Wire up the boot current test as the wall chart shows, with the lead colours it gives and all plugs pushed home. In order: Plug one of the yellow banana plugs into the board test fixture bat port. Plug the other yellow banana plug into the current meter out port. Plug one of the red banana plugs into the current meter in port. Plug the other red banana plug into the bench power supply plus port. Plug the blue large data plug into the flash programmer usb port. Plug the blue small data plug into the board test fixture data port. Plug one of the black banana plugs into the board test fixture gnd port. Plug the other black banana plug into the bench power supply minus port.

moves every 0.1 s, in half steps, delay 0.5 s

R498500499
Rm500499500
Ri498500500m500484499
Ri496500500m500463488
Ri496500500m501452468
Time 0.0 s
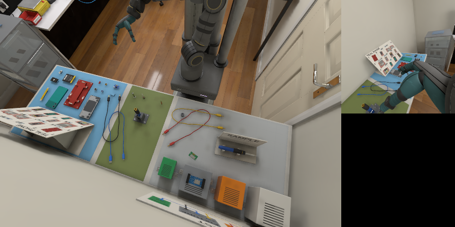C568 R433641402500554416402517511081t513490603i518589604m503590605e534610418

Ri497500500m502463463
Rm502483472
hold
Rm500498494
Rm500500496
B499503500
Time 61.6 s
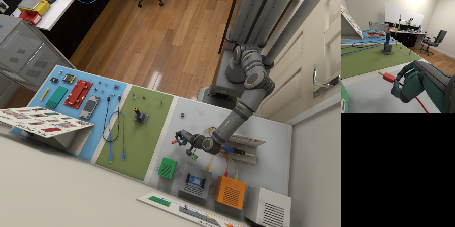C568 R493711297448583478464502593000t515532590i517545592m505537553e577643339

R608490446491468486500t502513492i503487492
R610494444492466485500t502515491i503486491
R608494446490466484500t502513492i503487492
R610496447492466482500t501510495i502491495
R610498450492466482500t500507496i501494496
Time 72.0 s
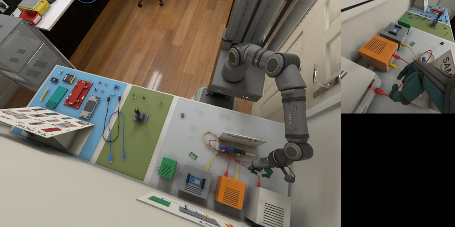C568 R575697255519582447417542536007t515525590i515553592m505536562e586632350

B508433501
B507437501
B506444500
B505452500
B504462500
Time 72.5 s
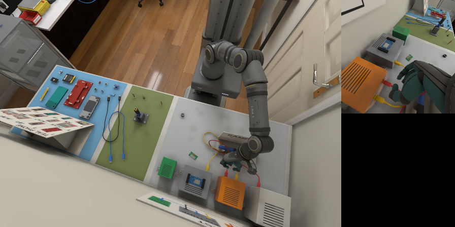C568 R543697263519582447417543535007t515525590i515553592m505536562e554632357

B503473501
B502486501
hold
hold
hold
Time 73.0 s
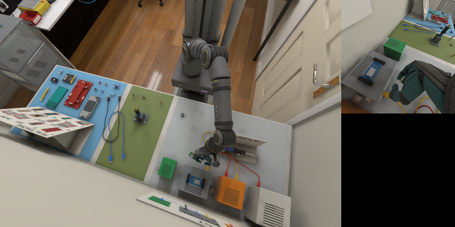C568 R516697268520582447417543535007t515525590i515553592m505536562e528632363

hold
hold
hold
R471498506502498501500
R440498511500496503500
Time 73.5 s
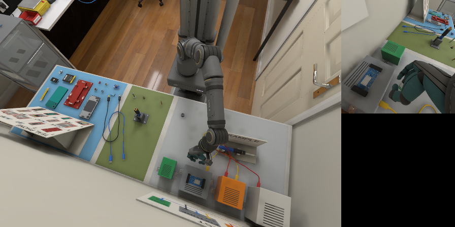C568 R513697269520582447417542535007t515525590i515553592m505536562e524632363

R399498521500492506500
R371498526499490510500
R353498531501486514500
R345498532501484514500
R344498534501482517500
R341498534501480517500
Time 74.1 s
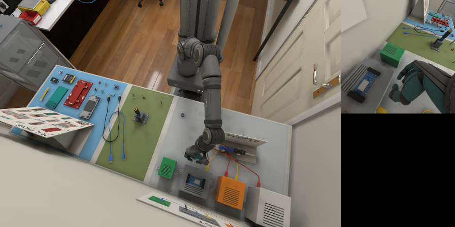C568 R506697270519583447415541534007t515525590i515553592m505536562e522630364

R341498534500480518500
R341500534499480520500
R342500532499478520500
R344500534499478520500
R344500534499478520500
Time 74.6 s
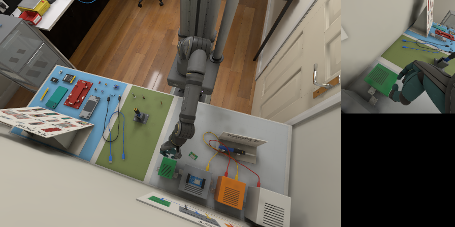C568 R475697276517585450408532524007t515525590i515553592m505536562e512624368

R344500534496478520500
R344504534496478520500
R344510534494480519500
R346526533496482517500
R352542530494482516500
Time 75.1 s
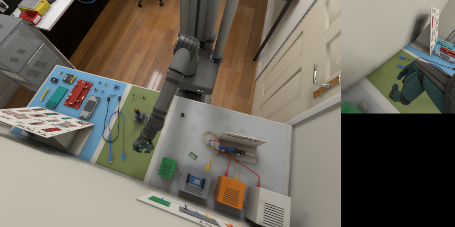C568 R443697283513587452402520509007t515525590i515553592m505536562e500624369

R366570526494484513500
R385590522494486513500
R414598510495490509500
R445590500496494507500
R471562493497496503500
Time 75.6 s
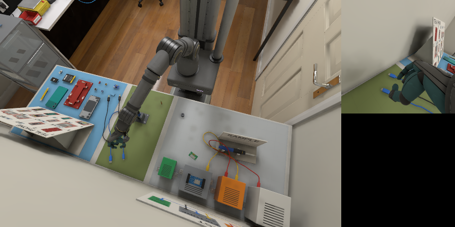C568 R412700289509587451400507494007t515525590i515553592m505536562e482630370

R490534494
hold
hold
hold
hold
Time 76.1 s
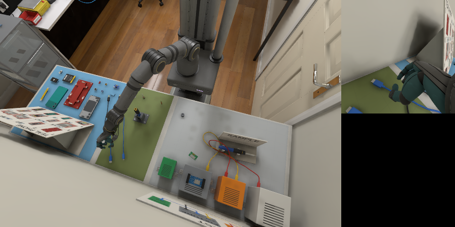C568 R395717291507586449401501487007t515525590i515553592m505536562e467644370

R500500500
R502506491t500502500i500498500
R507518480t500503499i500497499
R512530468t500501500i500498500
R510540467i500498499
R509540471t500505498i501494498m500500498
R504532483t500502500i500499500m500500501
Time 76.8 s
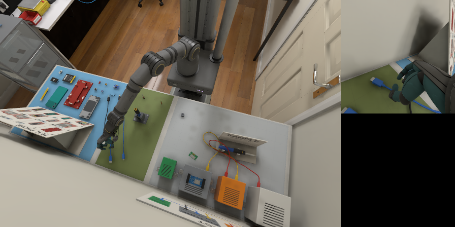C568 R394719290507586449401500487007t515525590i515553592m505536562e467646370

R504522490t500503499i500497499m500500499
R502512491t500499501i500502501m500500501
hold
R500502494t500499501m500500501
R501504496
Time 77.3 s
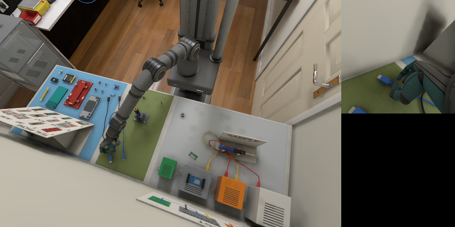C568 R396725285507586449401501487001t515529589i515549590m505536561e468654366

Rt500499501
hold
Rt500499502
Ri499500501
Rt500498502
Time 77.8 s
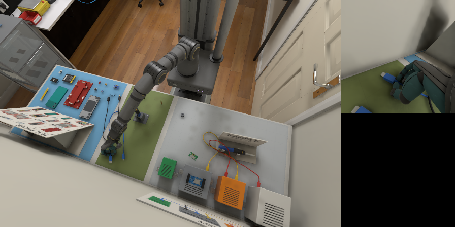C568 R397727283507586449401500487001t515530590i516550591m505536562e468656365

Rt500501501i500498500
Rt500504500i501495500
hold
Rt500504500i501495500
Rt500501499i500498499
Rt500506496i501493496m500500498
Rt501511494i502489493m500500497
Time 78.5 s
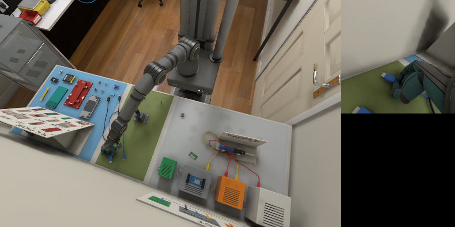C568 R397727283507586449401500487000t515531590i515548592m505536562e468656365

Rt501512493i502488493
Rm500500497
R499500502m500500497
R500494500
R500482500m500500497
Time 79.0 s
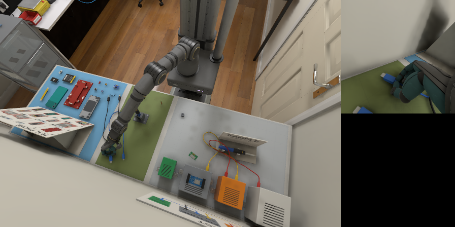C568 R397727283507586449401500487000t515532590i516546591m505536561e468656365

R500468500t501511494i502490493
R500456500t501507497i501493496m500500497
R500452500t500506498i501494497
R500456500t500506497
R500464500m500501499
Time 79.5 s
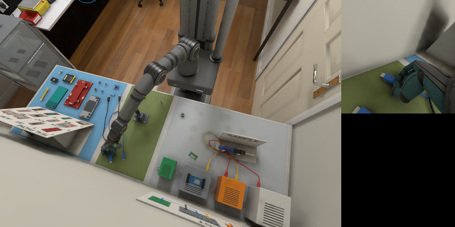C568 R397727283507586449401500487000t515532590i516546592m506537557e468655365

R499476502m500501499
hold
hold
hold
hold
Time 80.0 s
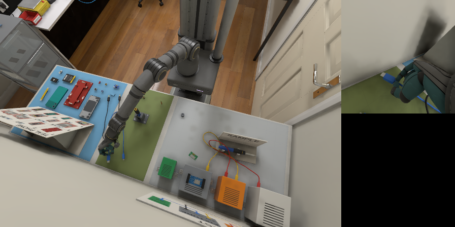C568 R397718283507586449401500487000t515532591i516546592m506537554e469650366

R521488510
R541476523502504501500
R572468539502508501500
R593468552503514503500
R609474558504518501500t501507496i502493496
R619478556504520501500t501509496i502492495
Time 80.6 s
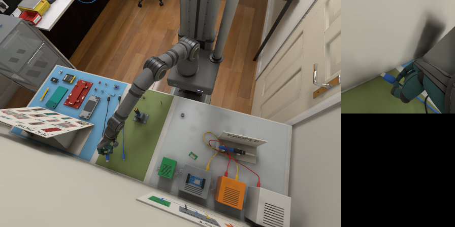C568 R397717283507586449401500487000t515532591i516546592m506537553e469649366

R625484548504522501500t501510495i501490494
R629488538504524501500t501511494i499489493
R631490529504526501500t503512493i499489493
R633492523504526501500t503513492
R634496516505526504500t503512493e652518511
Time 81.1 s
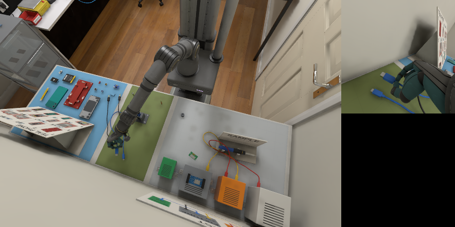C568 R415711293502587450400499495000t515532591i518546592m506537553e489631365

R635498509505526504500t504509495i502492495
R636502499505526504500t503506497i501494497m500500501
R635504491506526502500t503504498i501496498m500500503
R633510478504524501500
R631516465504520501500m500499504
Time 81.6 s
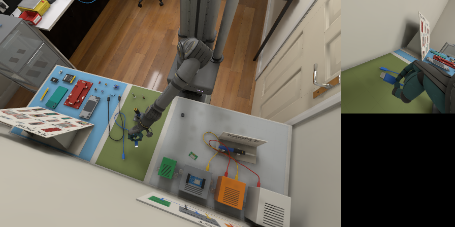C568 R441710299493588453401499512000t512533591i516544592m506537553e520629365

R626524456504518501500
R614528451504514501500t503506497i501495497
R582532449503510500500m500500499
R546530453t503507497i501494497m500500498
R519522466m500500497
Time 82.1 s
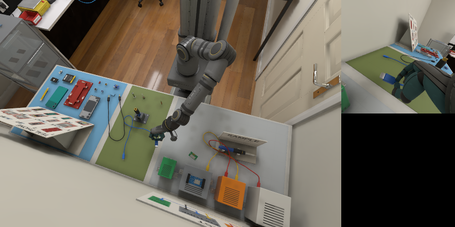C568 R468711298484589457404496528000t513532591i516545592m506537556e542637369

hold
Rm500500498
hold
R497500500
Ri500494496m500501499
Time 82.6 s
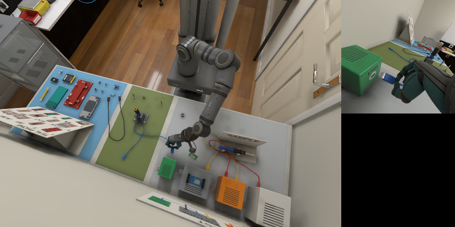C568 R484717288481590460406495535000t513533591i517544592m506536556e547647366

hold
hold
R497498500
hold
hold
R497498500503502497500
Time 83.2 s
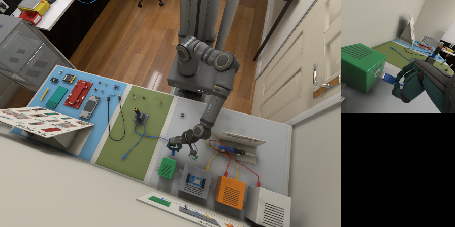C568 R484718287481590460406496535000t513533591i516544592m506537553e547647366

R496498499505504494500
R497498497506506490500
R497500497509508487500
R498500499512510484500
R498498499514512481500
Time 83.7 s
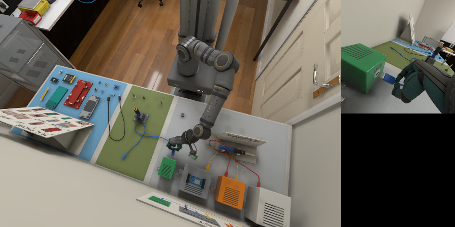C568 R484718287481590460406496535000t512533591i516544592m506537553e546647366

R498498499515512476500
R497498497515512473500
R497498497515514473500
R497498497514514475500
R497498497513512479500
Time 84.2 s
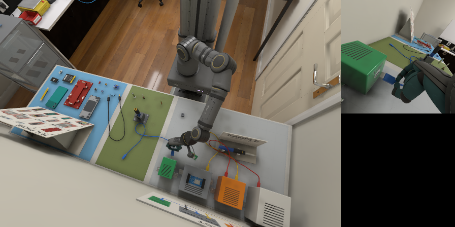C568 R484718287487594467408501540000t512533591i516544592m506537553e541646362

R497498497511510481500
R497498497509508484500
R498498499506506487500
R500498500504504490500
hold
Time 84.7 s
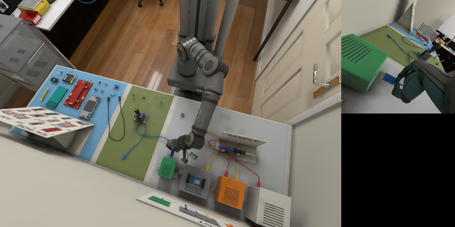C568 R484718287501598478414512549000t512533591i516544592m506537553e532646358

hold
hold
hold
R497500500
R498500499499500502500
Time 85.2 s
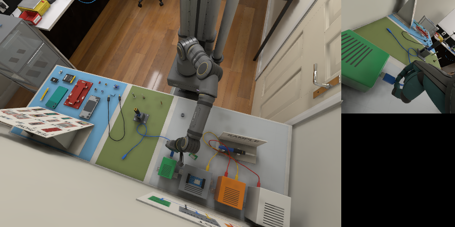C568 R484718287509598482417517553000t512533591i516544592m506537553e527647356

R498500496
R500500494496500502500
R498500493
R497500492
R495500490500500500500
R494500492
R495500493t503508496i501493496
Rt503509495i501492495
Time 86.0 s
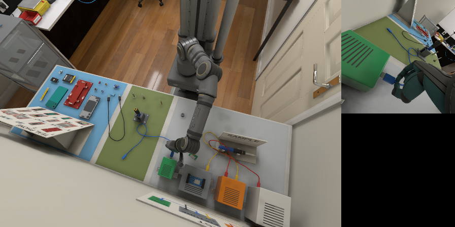C568 R484718286508598481417517553000t512533591i516544592m506537553e527647355

Rt504510494i502491494
Rt504511493i502490493
Rt504512493i501489493
Rt505515490i503486490
R498498496t505518488i503483488
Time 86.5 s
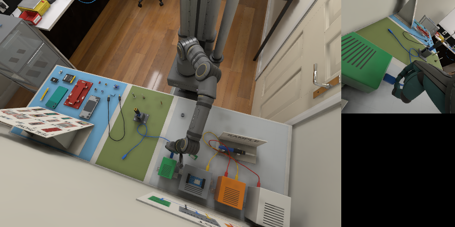C568 R484718285508598481417517553000t512533591i516545592m506537553e526648355

R497498495i504483487
R495498490
R495498488
R495500485
R495500485t506515491i503486490
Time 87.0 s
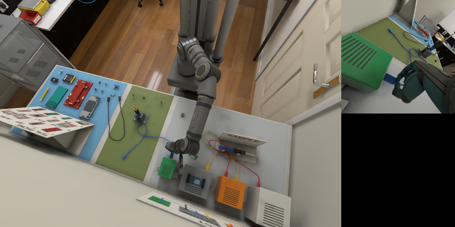C568 R484718285508598481417517553000t512533591i516545592m506537553e526648355

R496500483t506512493i503488492
R494498482t505511494i502489493m500500501
Rt505508495i502491495m500500502
Rt505505497i501494497m500500503
Rt505504498i501495498m500499503
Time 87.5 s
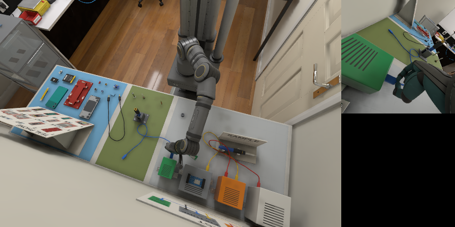C568 R483718284508598481417517553000t511534590i516545592m506537553e524650354

R495500490
Rt504505497i501493496m500500502
Rt504506497
R495500493t504507496i502492495
R497500497i502491495
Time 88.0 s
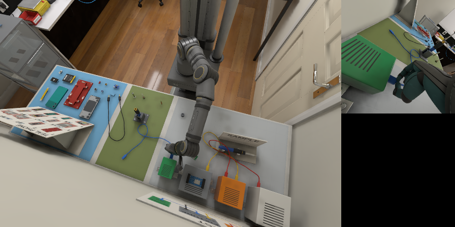C568 R483718283508598481417517553000t511534591i516545592m506537555e523651353

R499498502
R499498502t504509495i501490494
hold
hold
Rt504511493i503489493m500500499
hold
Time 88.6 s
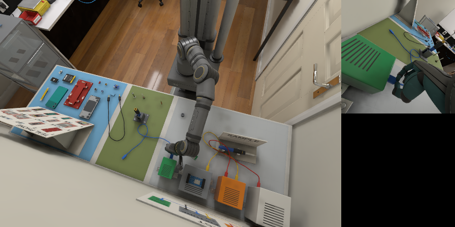C568 R484718283508598481417517553000t513533591i518545593m506537558e524650353

hold
Rt504510494i502490494
Rt503503497i501497497m500500502
Rt503495499i500505499m500501503
Rt502492500i499508500m500500505
Rt502492500i498509500
Rt502493500i499505500
R498500499t502494501
Rt502497501
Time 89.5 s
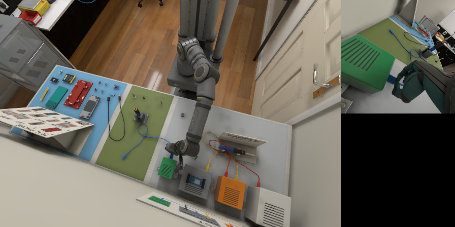C568 R484718283508598481417517553000t513532590i516546591m506537558e524650354

Rt500501500
R499496502
R497482503t499502500
R496460507
R487430512499500502500
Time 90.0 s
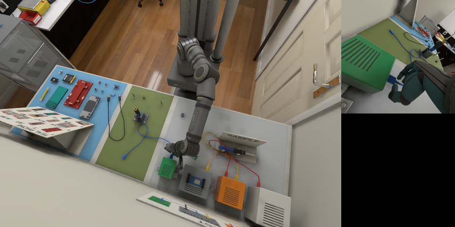C568 R484718283508598481417517553010t515523591i515554591m506537562e524650354

R471404518496502505500
R442400518494504510500
R408416518490506515500
R376446517487508521500
R358470517485508524500
R352486517483510525500
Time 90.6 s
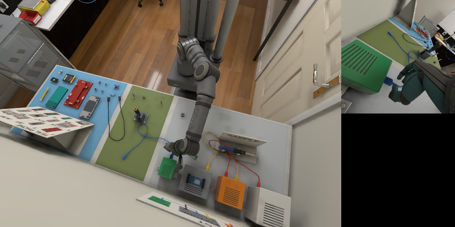C568 R483711284508598480417517553008t515525591i515554591m506537562e525644356

R350498518482510527500
R352512517484510528500
R355530517484510528500
R371556515485510527500
R394586512485508524500
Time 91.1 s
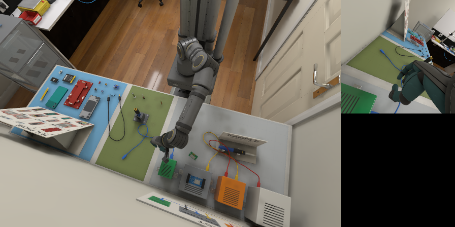C568 R462697287495596472418512555008t514525591i515554591m506537562e520639357

R422602504489506519500
R446602498491504513500
R466580494495502509500
R481548494
hold
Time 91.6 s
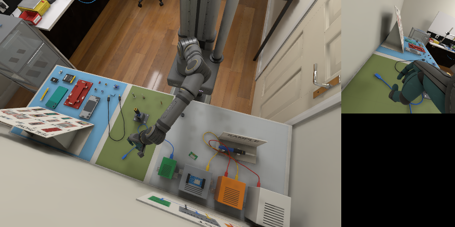C568 R432702290476590463420503560008t514525591i515554591m506537562e513646353

hold
hold
hold
hold
hold
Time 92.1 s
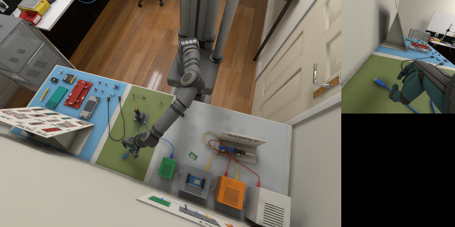C568 R423718289468586460422500562008t514525591i515554591m506537562e509657350

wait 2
R495512490t500504500i500496500
R489526482t500502499i500497499
R486540477t500501500i500499500
R486542480t500499499i500499499
R489536485t501504498i501494498m500500499
R491526492t500502500i500499500m500500501
R494516495t501503499i501497499m500499500
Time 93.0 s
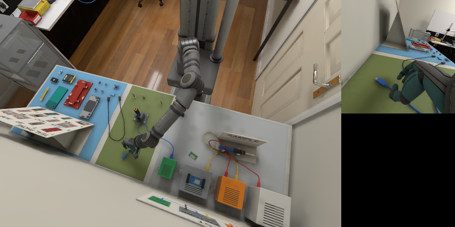C568 R422720288468586460422500562005t514527591i515551591m506537562e508659349

R494508495t500500502i500502502
R495504496t500501500i500498500
R495502496t499499501i499502501
R496502499
hold
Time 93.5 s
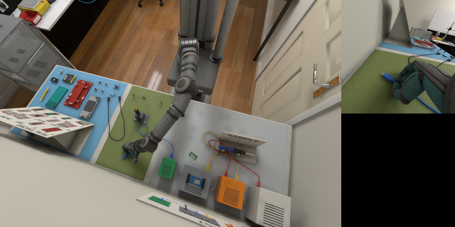C568 R420727285468586460422500562001t515529590i516549590m506537562e503666349

Rt500499501
hold
hold
Rt500504501i500496501
hold
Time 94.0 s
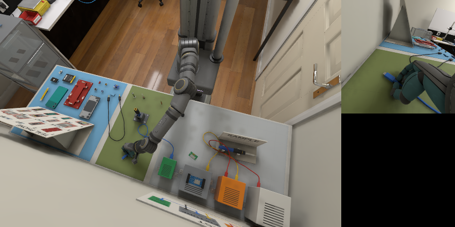C568 R420727284468586459422500562001t514529590i515550591m506536562e501667349

Rt500504500i501495500
Rt500504500i501495500
Rt500502498i501497498
Rt500507496i501492495m500501498
Rt501512493i502488492m500500497
Rt502513493i503487492
R500500500m500500497
R500496500
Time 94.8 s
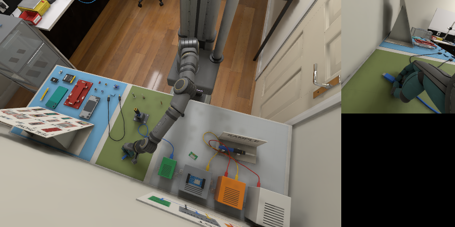C568 R420727284468586459422500562000t515532591i516546593m506536562e501667349

R500486500m500500497
R500474500t501512494i502489493
R500462500t501508496i502492495m500500497
R499454502t500506497i501494496
R499454502i500493496m500500498
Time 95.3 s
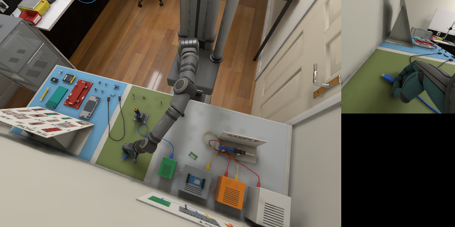C568 R419727284468586460422500562000t515532590i516545592m506536558e501667349

R499460502t501507496m500501498
R500470500
hold
hold
hold
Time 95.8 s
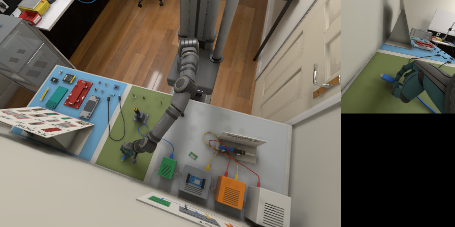C568 R420721284468586459422500562000t514532591i517545592m506537554e502662349

hold
R499512502
R499528502
R499542502
R500548500
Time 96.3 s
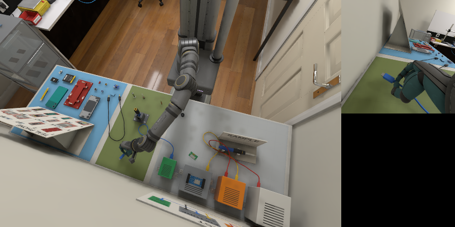C568 R420717284468586460422500562000t514532591i516545592m506538553e503660349

R500544500
R500536500
R499524502
R499514502
hold
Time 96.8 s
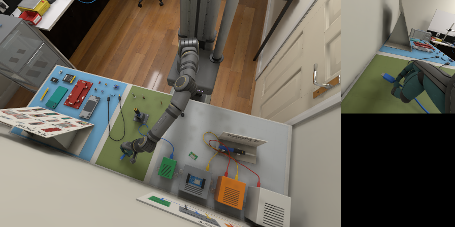C568 R420722284468586460422500562000t514532591i516545592m506538553e502663349

R500504500
Rt502508496i502492495
Rt502509495i502491494
Rt502511494i502490493
Rt501512493i500488492
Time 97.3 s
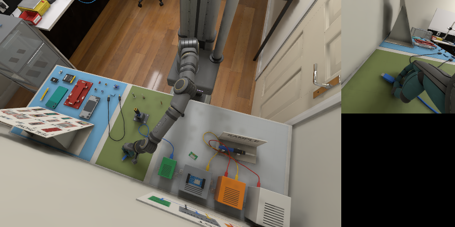C568 R420727284468586459422500562000t514532591i516545592m506538553e502666349

R497502500t502513492i502487491
hold
Rt502510494i502490493m500500502
Rt500503498i500498497m500500505
Rt500497500i499503499m499499509
